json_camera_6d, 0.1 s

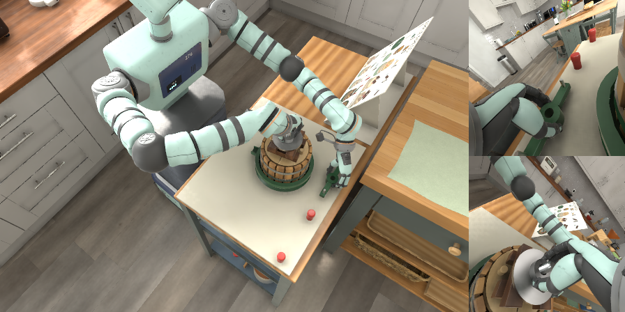R 163 -62 965, 6 51 86, 80 -55 26, 29, tips 13 18 105, 20 60 105, 5 59 106. L 332 79 1082, -23 59 77, -36 -79 49, 32, tips 13 -16 104, 20 -60 105, 6 -60 105. Base. Camera 1016, -6 -51 -86
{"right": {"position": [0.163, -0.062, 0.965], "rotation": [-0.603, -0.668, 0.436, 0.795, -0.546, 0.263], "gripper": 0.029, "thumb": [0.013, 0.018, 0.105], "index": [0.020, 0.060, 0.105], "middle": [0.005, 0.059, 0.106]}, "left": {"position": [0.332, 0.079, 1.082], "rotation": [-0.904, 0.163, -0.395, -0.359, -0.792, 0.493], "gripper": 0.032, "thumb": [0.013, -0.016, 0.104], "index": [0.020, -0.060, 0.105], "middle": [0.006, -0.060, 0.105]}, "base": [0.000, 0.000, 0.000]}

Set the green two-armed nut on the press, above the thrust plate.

{"right": {"position": [0.163, -0.062, 0.965], "rotation": [-0.603, -0.668, 0.436, 0.795, -0.546, 0.264], "gripper": 0.014, "thumb": [0.013, 0.023, 0.104], "index": [0.020, 0.058, 0.104], "middle": [0.005, 0.057, 0.105]}, "left": {"position": [0.332, 0.076, 1.076], "rotation": [-0.904, 0.163, -0.395, -0.359, -0.792, 0.493], "gripper": 0.017, "thumb": [0.014, -0.033, 0.101], "index": [0.019, -0.053, 0.104], "middle": [0.005, -0.053, 0.103]}, "base": [0.000, 0.000, 0.000]}
